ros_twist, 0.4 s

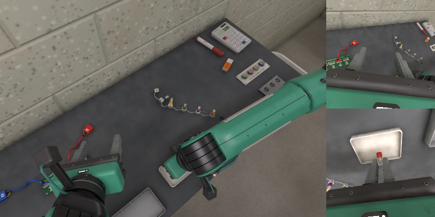R 580 -46 44, 28 1 -96, -1 100 1, 11. L 669 103 240, 65 -50 -57, -49 -85 18, 61. Camera 471 119 696, 35 -33 -87, -63 -78 4

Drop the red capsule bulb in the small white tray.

right_twist: {linear: {x: 0.000, y: 0.000, z: -0.012}, angular: {x: 0.00, y: 0.00, z: 0.00}}
right_gripper: {position: 0.025}
left_twist: {linear: {x: 0.001, y: 0.001, z: 0.000}, angular: {x: 0.00, y: 0.00, z: 0.00}}
left_gripper: {position: 0.061}
